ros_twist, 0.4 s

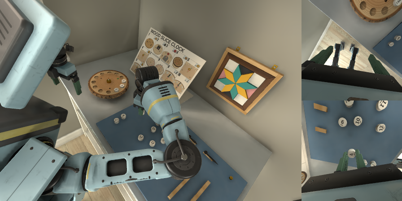R 479 -329 72, 1 1 -100, -100 -2 -1, 23. L 370 -18 161, 0 0 -100, 0 -100 0, 110. Base. Camera 62 -487 624, 66 20 -73, 41 -91 12

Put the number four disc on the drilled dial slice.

right_twist: {linear: {x: 0.049, y: 0.270, z: 0.042}, angular: {x: 0.00, y: 0.00, z: -0.47}}
right_gripper: {position: 0.000}
left_twist: {linear: {x: 0.000, y: 0.000, z: 0.000}, angular: {x: 0.00, y: 0.00, z: 0.00}}
left_gripper: {position: 0.110}
cmd_vel: {linear: {x: 0.000, y: 0.000}, angular: {z: 0.000}}
